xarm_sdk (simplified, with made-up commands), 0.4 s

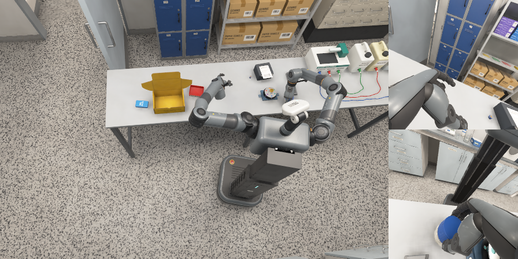R 523 -164 957, 19 -25 -95, -96 18 -24, 49, tips 17 14 124, 27 80 125, 6 79 125, -14 43 56. L 490 344 1099, 55 -59 -59, -67 -74 11, 53, tips 17 1 123, 28 -93 125, 6 -44 75, -13 -40 67. Base. Camera -555 450 2639, 38 3 -93, 17 -98 3
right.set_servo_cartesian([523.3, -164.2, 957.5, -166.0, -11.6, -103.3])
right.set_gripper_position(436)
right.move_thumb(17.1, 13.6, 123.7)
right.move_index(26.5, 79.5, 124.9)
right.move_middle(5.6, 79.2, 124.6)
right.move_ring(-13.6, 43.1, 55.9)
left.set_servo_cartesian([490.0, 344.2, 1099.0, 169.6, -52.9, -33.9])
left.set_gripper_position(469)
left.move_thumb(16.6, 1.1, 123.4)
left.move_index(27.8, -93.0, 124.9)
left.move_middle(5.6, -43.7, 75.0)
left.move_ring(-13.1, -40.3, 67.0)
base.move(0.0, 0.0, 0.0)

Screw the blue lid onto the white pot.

right.set_servo_cartesian([529.7, -171.6, 959.2, -166.0, -11.0, -103.3])
right.set_gripper_position(307)
right.move_thumb(19.1, 47.6, 115.7)
right.move_index(24.5, 60.8, 121.8)
right.move_middle(5.6, 63.0, 120.5)
right.move_ring(-13.5, 43.2, 55.8)
left.set_servo_cartesian([489.8, 344.2, 1099.2, 169.7, -52.9, -34.0])
left.set_gripper_position(468)
left.move_thumb(16.5, 0.9, 123.5)
left.move_index(27.8, -93.2, 124.9)
left.move_middle(5.6, -43.8, 74.4)
left.move_ring(-13.0, -40.6, 67.4)
